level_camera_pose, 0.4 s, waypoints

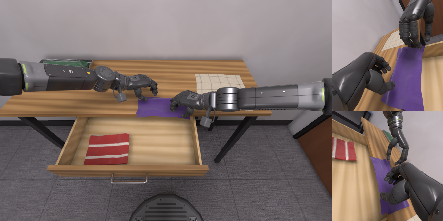R 53 500 377, -24 96 15, -80 -28 53, 32, tips 15 23 124, 21 70 125, 4 71 125, -12 71 122, -27 73 110. L -74 491 465, 28 95 13, -81 31 -51, 32, tips 15 -24 124, 21 -70 125, 4 -70 125, -12 -71 122, -28 -72 110. Base. Head 0 50. Camera 1379, 0 79 61, 100 0 0
R513625344476596515420472553032t500500500i500500500m500500500r500500500l500500500 L482623366528595513419531449032t500500500i500500500m500500500r500500500l500500500 B500500500 E500500

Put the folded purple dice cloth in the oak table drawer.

R503627349490600501402490517032 L493625374512599497402511485032
